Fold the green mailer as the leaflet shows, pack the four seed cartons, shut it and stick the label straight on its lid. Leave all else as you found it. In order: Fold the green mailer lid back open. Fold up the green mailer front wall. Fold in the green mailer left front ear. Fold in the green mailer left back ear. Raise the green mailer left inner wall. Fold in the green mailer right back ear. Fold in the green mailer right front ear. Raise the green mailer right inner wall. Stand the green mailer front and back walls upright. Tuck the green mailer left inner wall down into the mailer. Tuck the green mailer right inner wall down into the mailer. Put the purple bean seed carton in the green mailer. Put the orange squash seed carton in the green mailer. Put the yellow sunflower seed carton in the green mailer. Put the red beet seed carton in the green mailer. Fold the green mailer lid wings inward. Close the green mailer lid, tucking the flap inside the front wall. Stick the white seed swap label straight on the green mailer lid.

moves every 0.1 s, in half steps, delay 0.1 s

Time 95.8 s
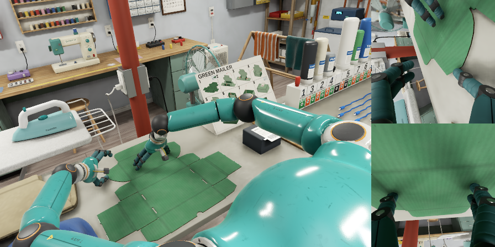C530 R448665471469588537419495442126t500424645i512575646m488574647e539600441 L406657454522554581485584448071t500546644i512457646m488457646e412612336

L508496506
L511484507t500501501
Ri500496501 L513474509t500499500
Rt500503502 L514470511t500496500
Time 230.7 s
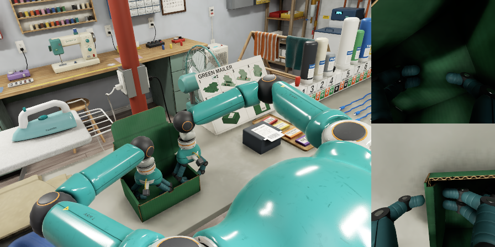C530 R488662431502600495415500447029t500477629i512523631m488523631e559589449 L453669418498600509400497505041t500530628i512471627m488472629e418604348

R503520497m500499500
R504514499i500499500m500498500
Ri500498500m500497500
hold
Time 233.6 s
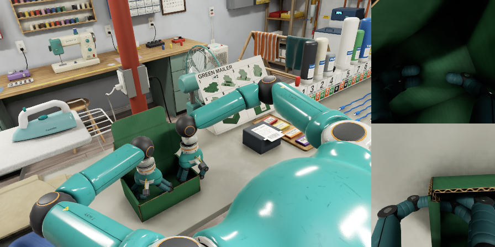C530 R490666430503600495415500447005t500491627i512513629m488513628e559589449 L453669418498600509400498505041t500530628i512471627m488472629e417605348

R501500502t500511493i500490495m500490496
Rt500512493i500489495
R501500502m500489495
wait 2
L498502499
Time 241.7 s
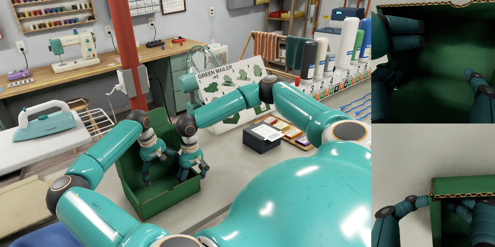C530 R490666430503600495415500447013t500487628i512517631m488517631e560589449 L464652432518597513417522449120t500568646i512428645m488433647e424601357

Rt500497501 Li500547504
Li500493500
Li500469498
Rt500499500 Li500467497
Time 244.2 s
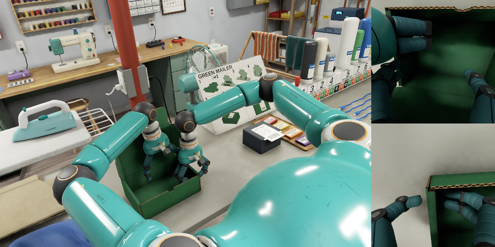C530 R490661430503600495415500448037t500472629i512526631m488527630e560587449 L465647433512599509416515449118t500568646i512433647m488433647e427597361

R501472502 L476454469501506502500
R499470502t500498500i500502500m500502500 L451470441500510506500e453476447
R495452506502500501500t500497500i500503500m500503500 L440476426500512508500
R497438509i500503500 L440478426500514508500
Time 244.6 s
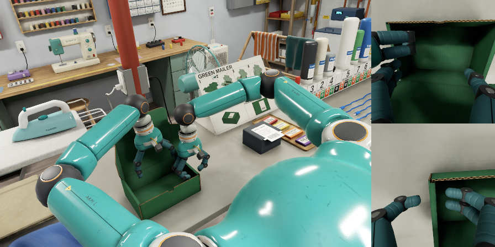C530 R489654431503600496415500448041t500470629i512528631m488528631e560584449 L459638425510599509413513453118t500568646i512433647m488433647e422592355

R517434516505500503500m500502500 L442478425500514508500
R540436522506500505500m500502500e551458502 L440480426501514510500
R559444522508500506500m500501500 L436478431499516511500
R569448523510500505500 L434478434498516509500
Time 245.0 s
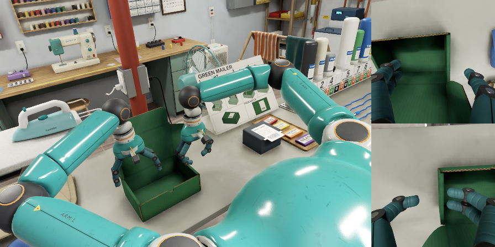C530 R495640435499600500415500447045t500468629i512531631m488531631e567577449 L445633409504599510408507462118t500568646i512433647m488433647e412588339

R576452523510500505500 L432482433498516509500
R569454521507500504500 L432478433499516511500
R543470512505500503500 L432478433499516511500e485474423
R514490504502500499500 L436480440498516509500
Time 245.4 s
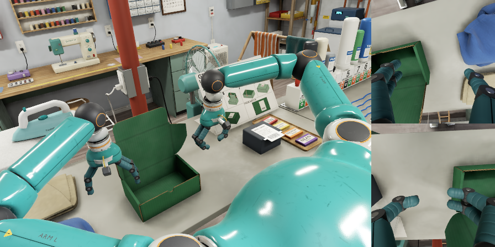C530 R510629440495600507415500447046t500468629i512531631m488531631e585571449 L431628394498600509403500474118t500568646i512433647m488433647e406585322

L460488464497510505500
L486498488499504502500
hold
hold
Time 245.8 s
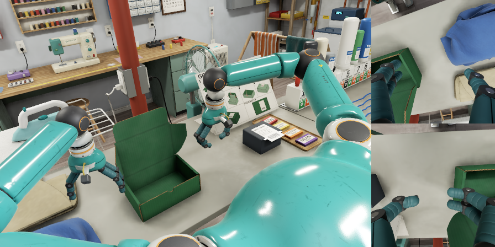C530 R510629440496600507415500447046t500468629i512531631m488531631e587570448 L423626387495599509402497480118t500568646i512433647m488433647e405582312

hold
Lt500501500i500499500m500499500
R500500500 Lt500503500i500496500m500497500
Lt500505500i500494500m500494500
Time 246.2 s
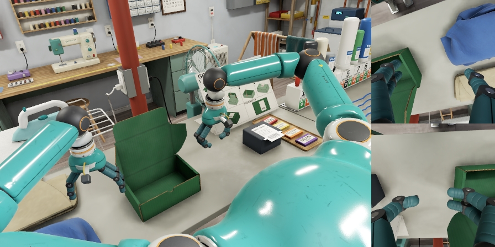C530 R510629440496600507415500447046t500468629i512531631m488531631e587570448 L424626387495599509402496480119t500569646i512433647m488432647e405582312

Lt500506500i500494500m500494500
Li500497500
hold
hold
hold
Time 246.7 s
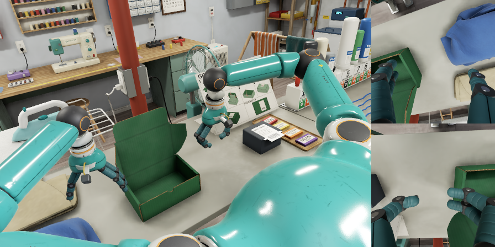C530 R510629440496600507415500447046t500468629i512531631m488531631e587570448 L424626387495599509402496480126t500576646i512426647m488426647e405582312

hold
Rt500495506i500505505m500505505
Rt500486514i500519514m500518514
Rt500467516i500533516m500533516
Rt500468511i500535510m500535510
Rt500473503
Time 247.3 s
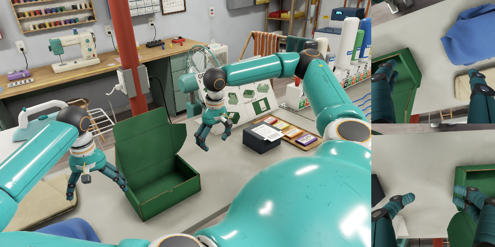C530 R510629440496600507415500447081t500452643i512550644m488550644e587570448 L424626387495599509402496480126t500576646i512426647m488426647e405582312

Rt500486499i500511499m500511499
hold
hold
R541502511t500504500i500496500m500496500 L499500504t500495500i500504500m500505500
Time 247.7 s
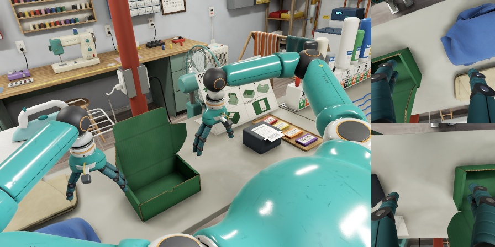C530 R510629440496600507415500447126t500425646i512574647m488574647e587570448 L424626387495599509402496480126t500576646i512426647m488426647e405582312

R582504522498500501500t500512500i500488500m500488500 L498500507500502500500t500488500i500512500m500512500
R600506527496502501500i500488500m500488500 L500500506500504500500i500511500m500512500
R597506525t500509499i500489499m500489499 L498500507500504500500t500491499i500511499m500511499
R595506524498500499500t500507500i500489500m500489500 L496500507500504500500t500493499i500511499m500511499
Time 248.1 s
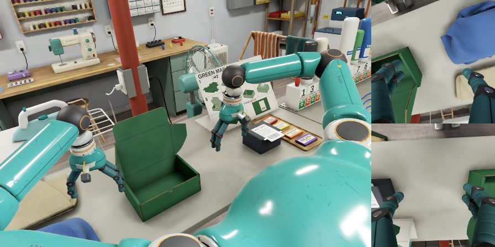C530 R527630445495600506415499448108t500436646i512562647m488562647e602571446 L423626388495599509402497482109t500564646i512438647m488438647e405582313

R593506525t500506500i500496500m500495500 L496500507500504500500t500494500i500504500m500504500
R595506526498502499500t500506500i500495500m500495500 L498500507500504500500t500494500i500505500m500505500
R595506526497502497500t500501500i500499500m500499500 L498500507500504500500t500498500i500502500m500502500
R595506526t500502500i500493500m500492500 L497500505500504500500t500498501i500508500m500509500
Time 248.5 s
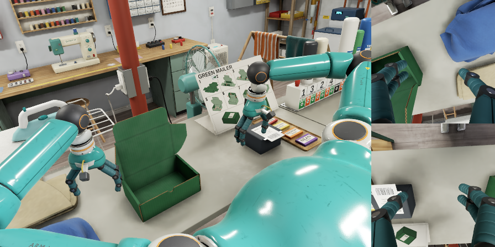C530 R548631450496600505414499448093t500444646i512554647m488554647e623572437 L423626390495599509401497485094t500557646i512445647m488446646e405583314

R595506524498500499500t500500499i500498500m500498500 L497500505500504500500t500500499i500502500m500502500
R595506524t500502500i500498500m500498500 L498500507t500498500i500502500m500502500
R595506526498502499500t500512500i500492500m500493500e553502440 L496500507500504500500t500488500i500507500m500507500
R595506526498502499500t500502500i500501500m500502500e546508445 L496500507t500497500i500499500m500498500
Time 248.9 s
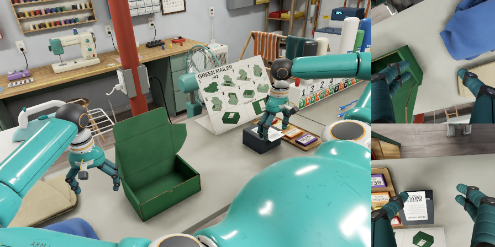C530 R569633456497600503414499449088t500445646i512551647m488550647e638571424 L422626391496600509401497487088t500555646i512449647m488450646e405583315

R593504526498500499500m500503500e540504446 L498500507500504500500
R595504526e533498449 L498498507501504502500
R595506526498500499500e528500454 L498500507t500502500
R595506526 L497500505500502500500
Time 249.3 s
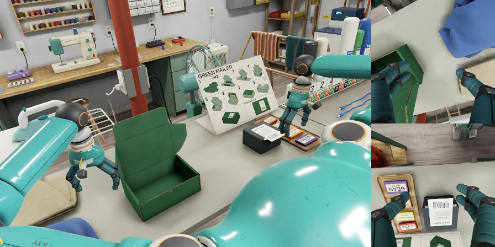C530 R590634462498600501414499449087t500447646i512551647m488551647e647572412 L421626393495599509401496490086t500552646i512449647m488449646e405584317

R596506528498502499500
R595506526
R587506524
R555504515
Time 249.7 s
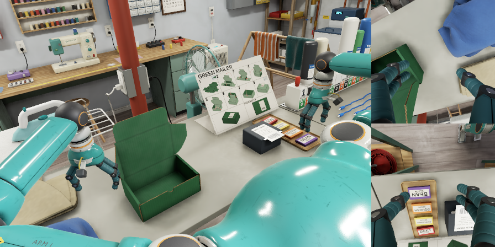C530 R612635468498600499414498450088t500447646i512552647m488552647e651571404 L421626393496599509400497491087t500553646i512449647m488448646e405584317

hold
hold
hold
R500500500
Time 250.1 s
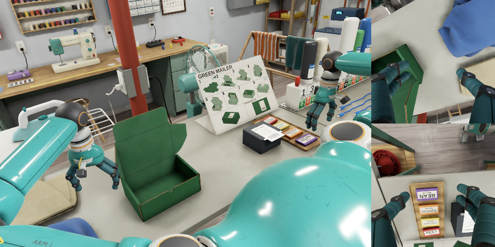C530 R616635469499600500414499450088t500447646i512552647m488552647e651571402 L421626393496599509400497491087t500553646i512449647m488448646e405584317

B500499501
B500495506
B500487516
R501502502498500501500 B501479527
B501474532
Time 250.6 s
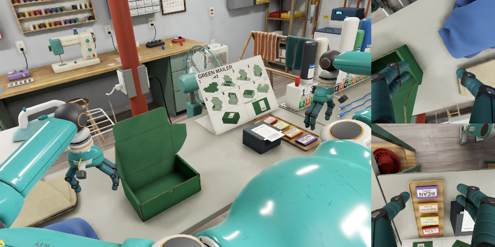C530 R614635471499600500415499448088t500447646i512552647m488552647e652571406 L421626392496599509401497489087t500553646i512449647m488448646e407584316

B501474532
B501479527
R499498498 B501487516
hold
